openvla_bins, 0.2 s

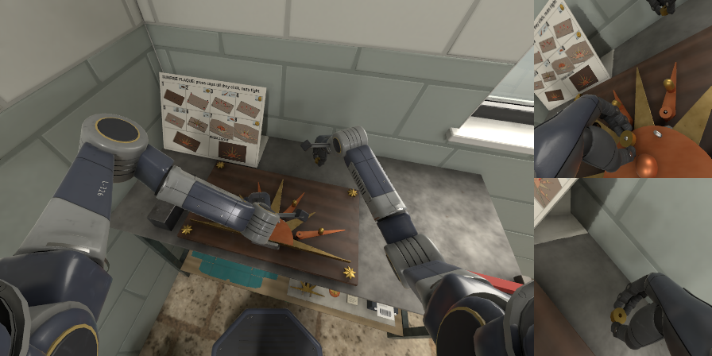R 188 -66 791, 0 58 82, -6 -82 57, 16, tips 15 30 124, 25 62 126, 6 60 125, -10 43 56, -22 42 50. L -12 121 698, -1 58 82, 8 81 -57, 20, tips 15 -27 125, 24 -62 126, 6 -63 126, -10 -40 66, -21 -39 60. Base. Head 0 53. Camera 683, 0 -60 -80

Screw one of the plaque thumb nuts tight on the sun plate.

128 128 128 128 128 128 3 128 128 128 128 128 128 128 128 128 128 128 128 128 128 128 128 128 128 129 140 143 7 130 111 122 127 134 125 127 136 124 128 128 126 128 128 126 128 128 128 128 128
